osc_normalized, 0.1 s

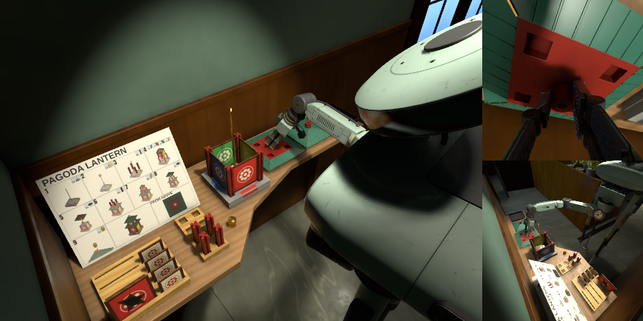R 766 -394 57, 47 13 -88, -27 96 0, 25. Base. Camera 56 422 889, 56 -50 -66, -69 -73 -4

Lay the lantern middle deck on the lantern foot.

[0.000, 0.000, 0.022, 0.000, 0.000, 0.000, 0.77, 0.000, 0.000, 0.000]
